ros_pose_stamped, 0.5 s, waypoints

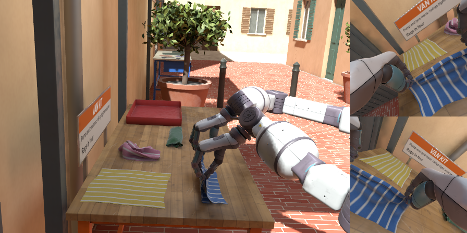R 841 -156 954, 15 0 -99, 99 1 15, 0, tips 22 51 152, 30 69 154, 6 66 153. L 843 79 954, 16 1 -99, -99 0 -16, 0, tips 22 -52 152, 30 -70 155, 6 -66 153. Base. Camera 963 1219 1459, -1 -97 -26, -100 -1 4
right_pose: {position: {x: 0.8410, y: -0.1556, z: 0.9535}, orientation: {x: 0.703, y: 0.707, z: 0.055, w: 0.055}}
right_gripper: {position: 0.0000}
right_thumb: {thumb_x: 0.0221, thumb_y: 0.0511, thumb_z: 0.1519}
right_index: {index_x: 0.0301, index_y: 0.0693, index_z: 0.1543}
right_middle: {middle_x: 0.0058, middle_y: 0.0660, middle_z: 0.1526}
left_pose: {position: {x: 0.8433, y: 0.0789, z: 0.9540}, orientation: {x: -0.705, y: 0.705, z: -0.056, w: 0.059}}
left_gripper: {position: 0.0000}
left_thumb: {thumb_x: 0.0218, thumb_y: -0.0518, thumb_z: 0.1517}
left_index: {index_x: 0.0297, index_y: -0.0701, index_z: 0.1547}
left_middle: {middle_x: 0.0059, middle_y: -0.0657, middle_z: 0.1527}
base: {forward: 0.0000, left: 0.0000, turn_left: 0.000}

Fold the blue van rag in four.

right_pose: {position: {x: 0.8723, y: -0.1564, z: 0.9270}, orientation: {x: 0.704, y: 0.708, z: 0.040, w: 0.040}}
right_thumb: {thumb_x: 0.0231, thumb_y: 0.0638, thumb_z: 0.1469}
right_index: {index_x: 0.0298, index_y: 0.0582, index_z: 0.1501}
right_middle: {middle_x: 0.0059, middle_y: 0.0641, middle_z: 0.1517}
left_pose: {position: {x: 0.8735, y: 0.0792, z: 0.9283}, orientation: {x: -0.706, y: 0.706, z: -0.039, w: 0.045}}
left_gripper: {position: 0.0002}
left_thumb: {thumb_x: 0.0231, thumb_y: -0.0643, thumb_z: 0.1472}
left_index: {index_x: 0.0296, index_y: -0.0580, index_z: 0.1506}
left_middle: {middle_x: 0.0061, middle_y: -0.0639, middle_z: 0.1520}
base: {forward: 0.0001, left: -0.0001, turn_left: 0.000}
